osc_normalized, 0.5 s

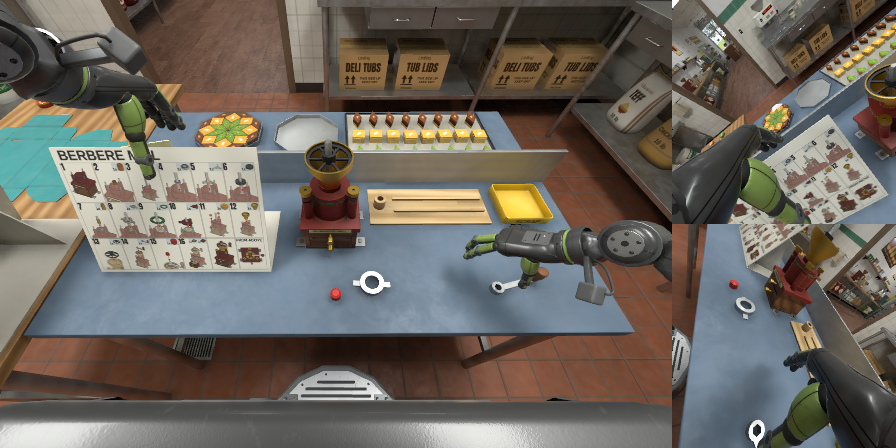R 355 -344 88, 1 -1 -100, 63 77 0, 96, tips 15 -12 123, 23 106 124, 6 106 125, -10 41 66, -21 39 59. L 442 274 343, 0 0 -100, -100 0 0, 96, tips 15 12 123, 21 -106 124, 4 -106 125, -13 -107 122, -28 -104 102. Base. Head 0 54. Camera 94 -1 617, 58 0 -81, 0 -100 0

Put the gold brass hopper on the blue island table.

[0.243, 0.520, 0.437, 0.014, -0.001, -0.332, -1.00, 0.000, 0.000, 0.000, 0.000, 0.000, 0.000, 0.000, 0.000, 0.000, 0.000, 0.000, 0.000, 0.000, 0.000, 0.000, 0.003, 0.003, -0.002, 0.000, 0.000, 0.000, -1.00, 0.000, 0.000, 0.000, 0.000, 0.000, 0.000, 0.000, 0.000, 0.000, 0.000, 0.000, 0.000, 0.000, 0.000, 0.000, 0.000, 0.000, 0.000, 0.000, 0.000]
